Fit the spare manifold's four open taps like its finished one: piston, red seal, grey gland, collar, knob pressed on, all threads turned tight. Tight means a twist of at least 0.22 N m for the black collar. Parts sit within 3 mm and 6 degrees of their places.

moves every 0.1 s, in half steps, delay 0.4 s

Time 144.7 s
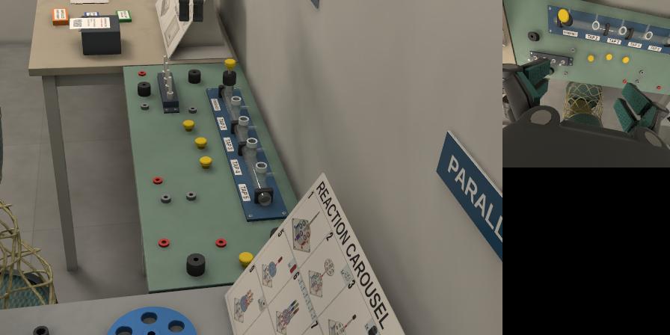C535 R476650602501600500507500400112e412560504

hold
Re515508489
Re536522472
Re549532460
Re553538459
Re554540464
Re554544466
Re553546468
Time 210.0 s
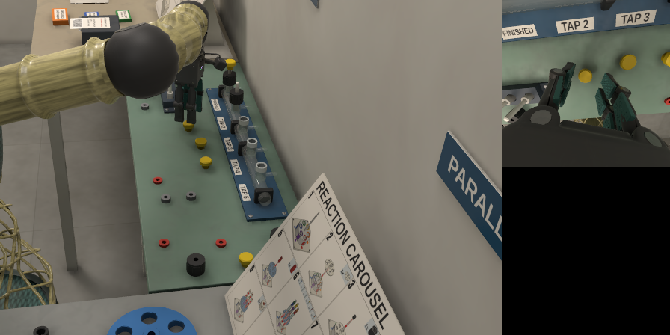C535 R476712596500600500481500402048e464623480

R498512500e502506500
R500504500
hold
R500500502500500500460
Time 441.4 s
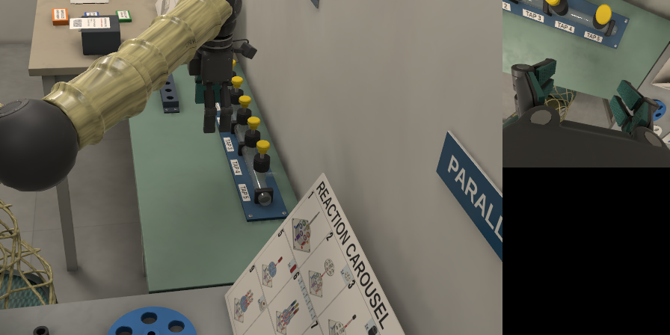C535 R492674528500600501520501402100e437625421

done
